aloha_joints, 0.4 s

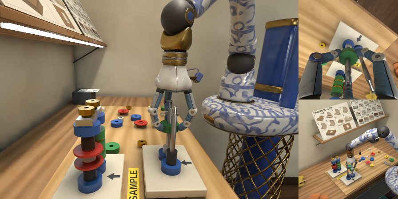R joints -36 34 -13 93 9 54 -54, 507 220 131, 0 0 -100, 28 96 0, 42, tips 0 -28 146, 25 14 146, -27 15 146. Torso joints 525. Base. Camera 713 600 300, -35 -91 -25, -94 35 4
[-0.622, 0.599, -0.228, 1.618, 0.156, 0.945, -0.949, 0.30, 0.000, -0.028, 0.146, 0.025, 0.014, 0.146, -0.027, 0.015, 0.146, 0.525, 0.000, 0.000, 0.000]

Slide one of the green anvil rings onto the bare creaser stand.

[-0.615, 0.631, -0.217, 1.645, 0.164, 0.883, -0.954, 0.19, 0.000, -0.013, 0.140, 0.006, 0.003, 0.137, -0.009, 0.003, 0.138, 0.525, 0.000, 0.000, 0.000]
